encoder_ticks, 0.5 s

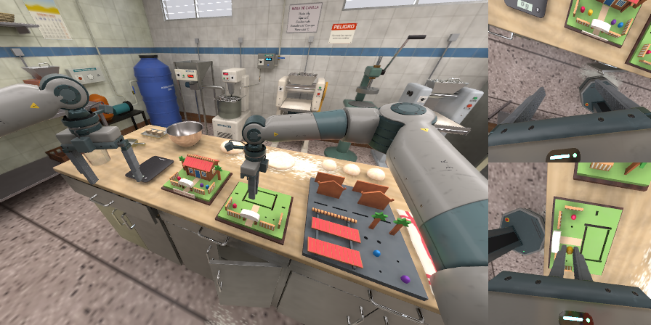R joints 102 26 -101 103 -81 83 13, 577 -80 140, -1 -1 -100, 89 -45 -1, 17. L joints 105 57 -88 102 -79 102 -133, 575 366 252, 0 0 -100, 0 -100 0, 128. Torso joints 751. Base. Camera 144 -6 594, 81 -7 -58, -9 -100 0
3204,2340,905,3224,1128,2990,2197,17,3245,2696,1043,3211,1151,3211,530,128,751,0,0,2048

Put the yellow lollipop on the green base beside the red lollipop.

3131,2266,870,3144,1063,2932,2199,12,3246,2696,1043,3213,1152,3211,531,128,751,0,0,2048
